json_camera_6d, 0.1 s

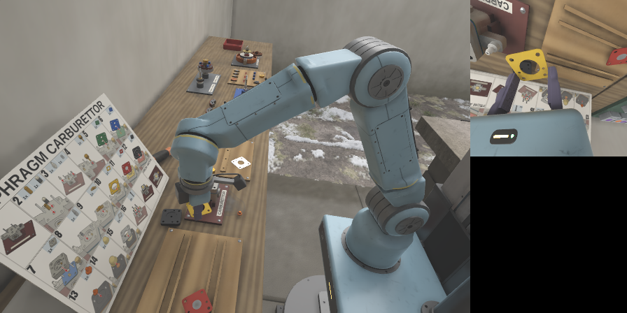R -86 129 623, -8 79 60, 42 58 -70, 50. Camera 579, 8 -79 -60
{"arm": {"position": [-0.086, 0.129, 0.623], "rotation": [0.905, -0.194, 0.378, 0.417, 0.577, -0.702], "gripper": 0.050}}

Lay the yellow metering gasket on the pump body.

{"arm": {"position": [-0.084, 0.100, 0.626], "rotation": [0.945, -0.130, 0.301, 0.318, 0.595, -0.739], "gripper": 0.047}}
